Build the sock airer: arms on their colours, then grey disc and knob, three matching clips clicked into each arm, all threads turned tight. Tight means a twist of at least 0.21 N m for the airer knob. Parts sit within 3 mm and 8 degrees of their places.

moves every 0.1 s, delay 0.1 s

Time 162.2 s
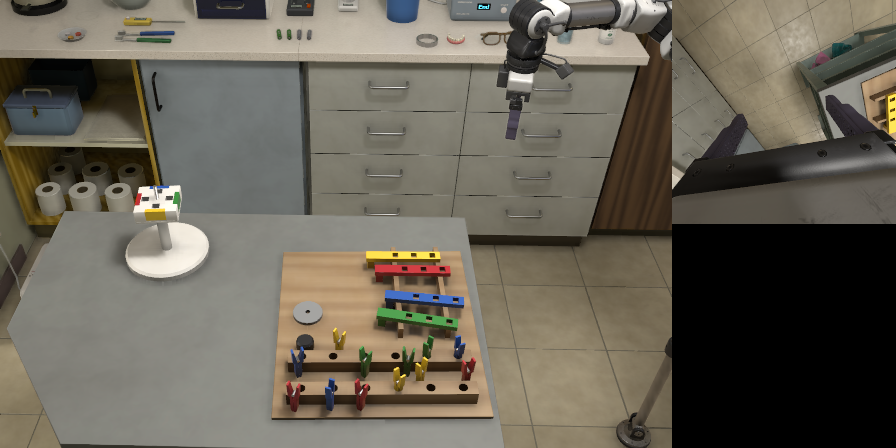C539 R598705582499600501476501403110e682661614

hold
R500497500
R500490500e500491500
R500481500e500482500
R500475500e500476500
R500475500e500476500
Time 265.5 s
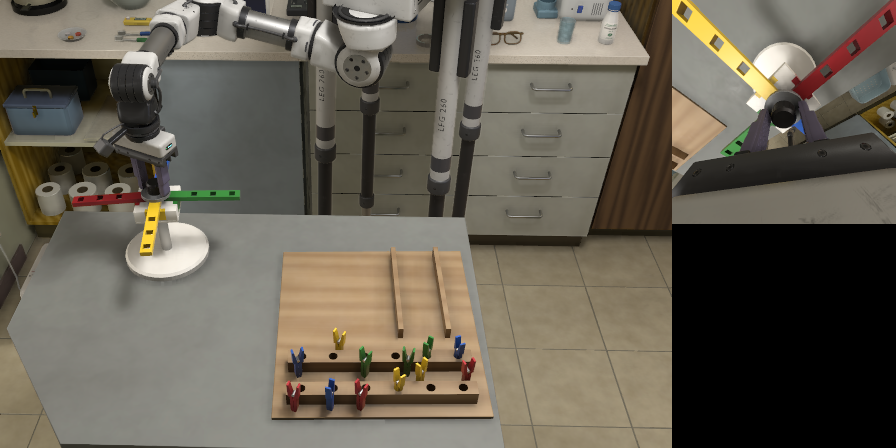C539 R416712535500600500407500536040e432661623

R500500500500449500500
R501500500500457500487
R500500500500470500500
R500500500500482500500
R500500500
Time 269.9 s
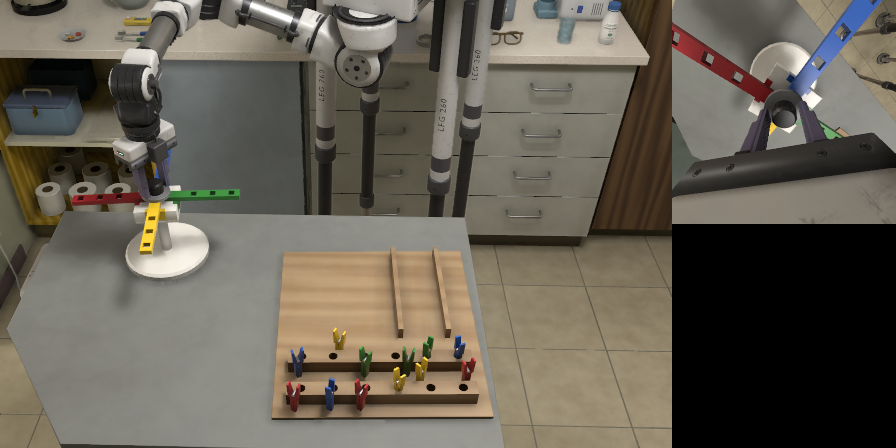C539 R416712535500600500554500584040e435651623

R500501499500446500500
R500501500500446500500
R500500500499447500500
R500500500499447499500
R500500500500446500500
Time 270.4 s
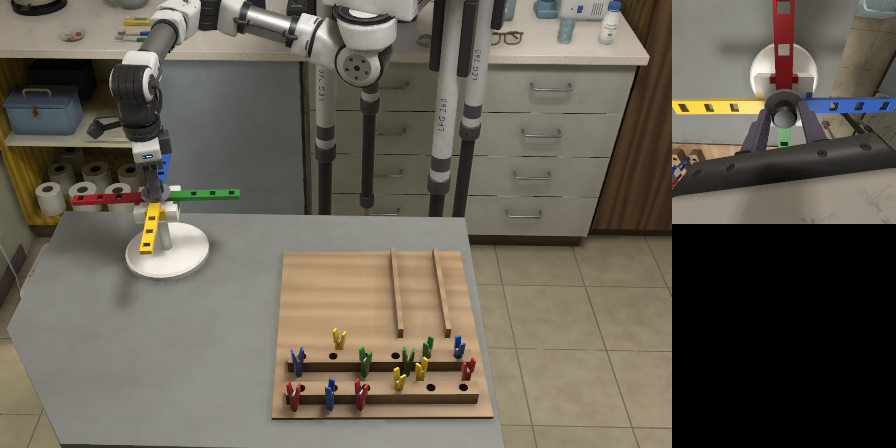C539 R416712535500600500464500593040e433657623

R500500500500446500500
R500500500500446500500
R500500500499447499500
R500500500499447499500
R500500500499446500500
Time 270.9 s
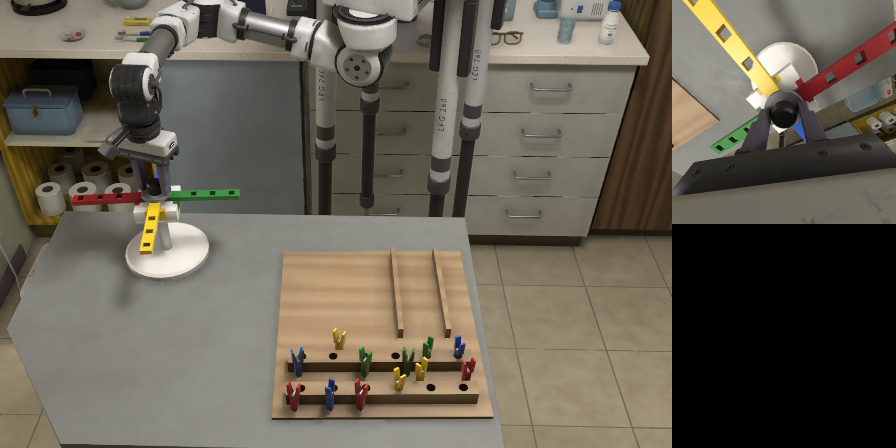C539 R416712535500600500403500525040e432662623

R500500500500447500500
R500500500500451500500
R500500500500457500487
R500500500500470500500
R500500500500483500500
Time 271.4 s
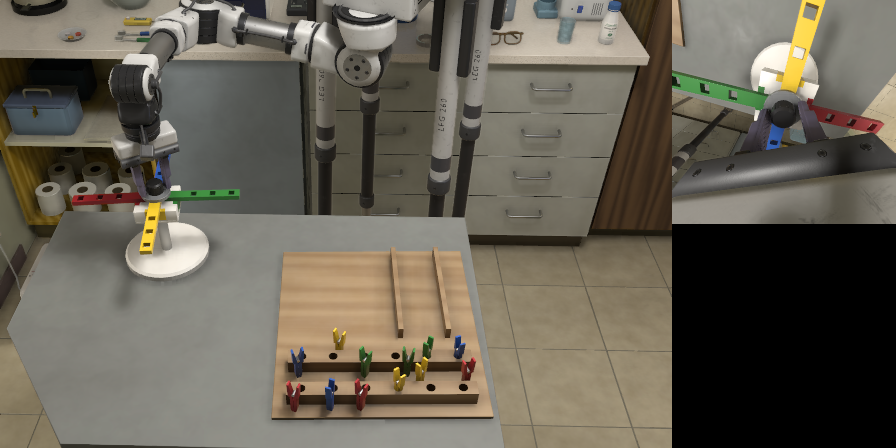C539 R416712535500600500417500444040e432665623

R500500500500493500500
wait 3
R500500500500500500496
hold
hold
R500501500500517500500e500502501
R500501500500533500500
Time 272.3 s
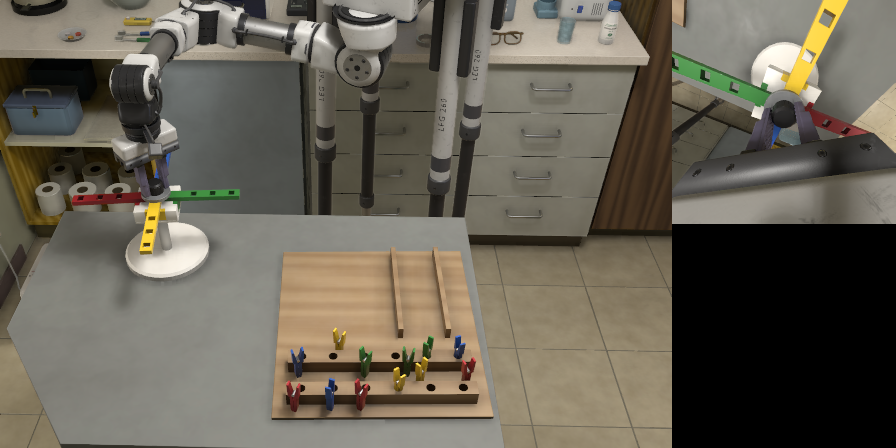C539 R416712535500600500423500436030e431666623

R500502500500543500500
R500502500500545500500
R500503500500547500500
R500504500501547500500
R500504500501547500500
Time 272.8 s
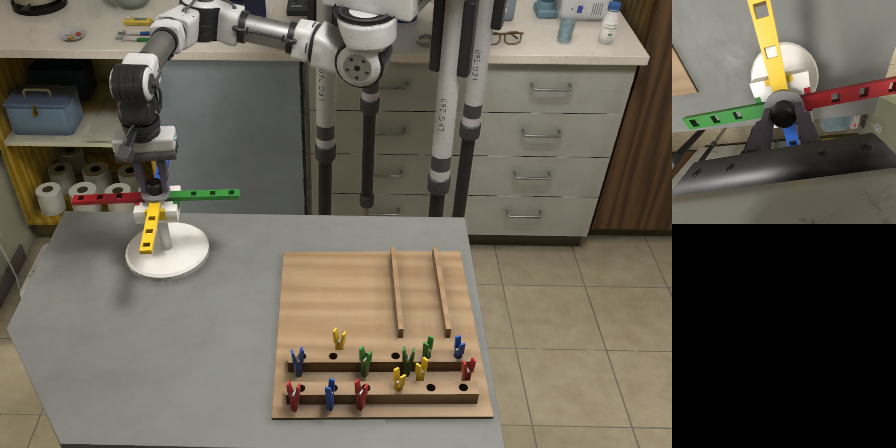C539 R416712535500600500400500501030e432664623

R500505500501546500500
R500506500501545500500
R500506500501540500500
R500507500501526500500
Re499503499
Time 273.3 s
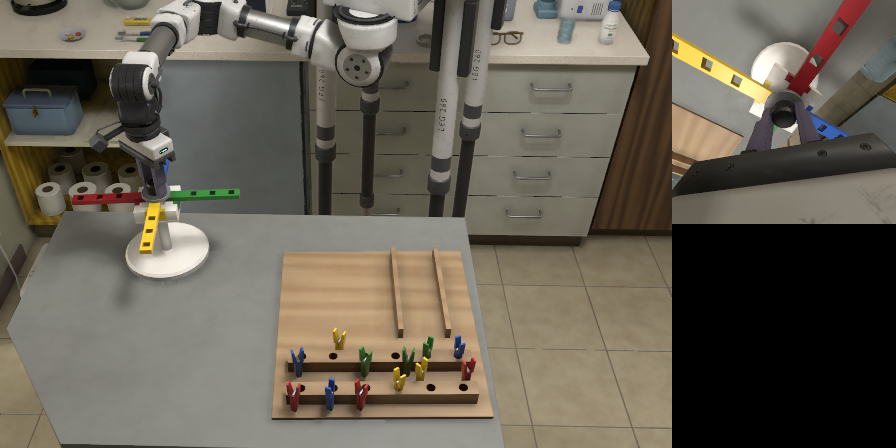C539 R416712535500600499430501571030e433660623

hold
hold
R500507500501516500500
R500507500501533500500
R500507500502541500500
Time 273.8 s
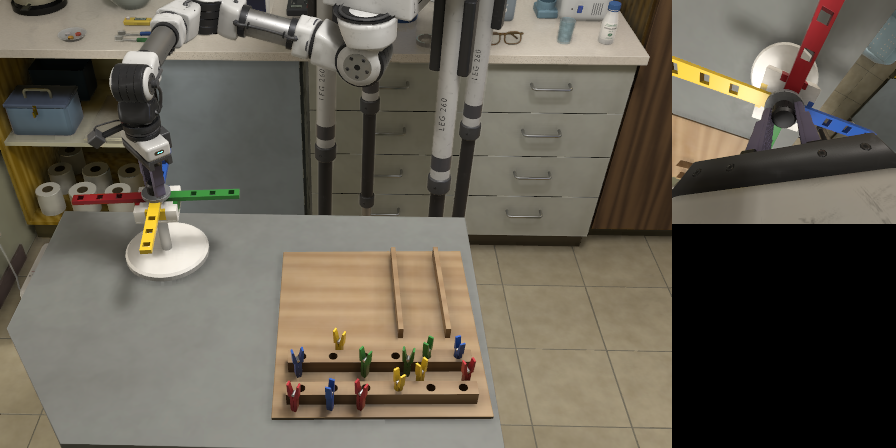C539 R416712535500600499443501582030e433660623

R500506500502539500500
R500506500501526500500
hold
hold
hold
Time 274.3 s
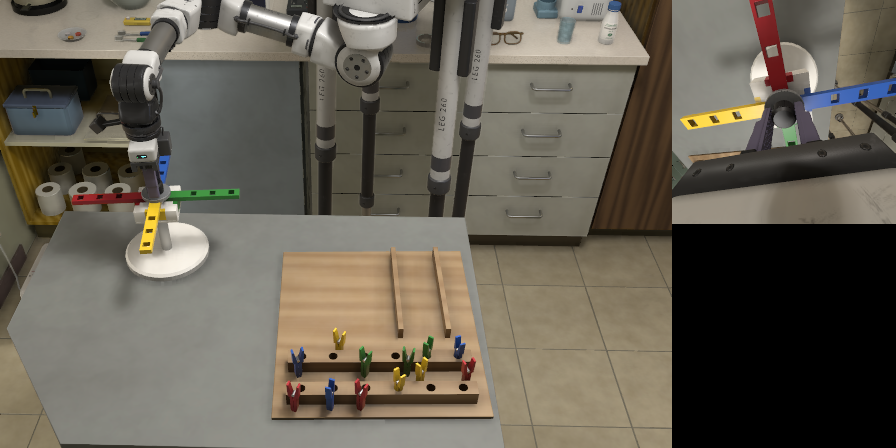C539 R416713535500600499491501600030e433657623

R500506500501513500500
R500506500501526500500
R500506500501533500500
R500506500501532499500
R500506500501522499500
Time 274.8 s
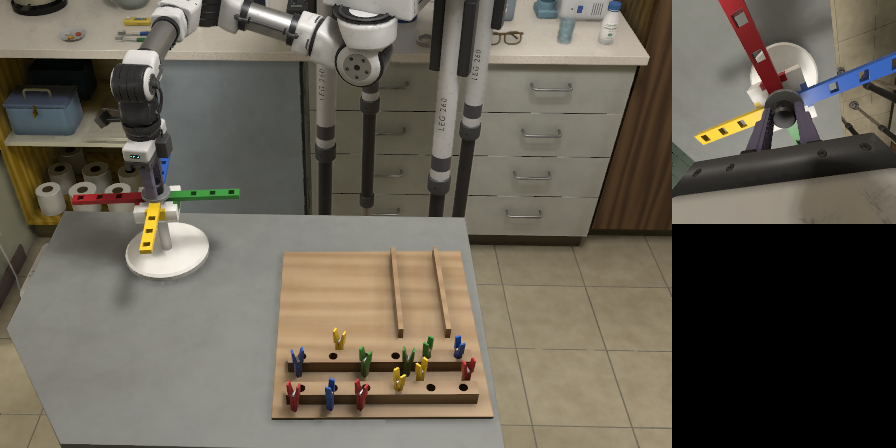C539 R416713535499600499519501598030e434655623

hold
hold
R500506500
R500506500500504500500
R500506500501513500500
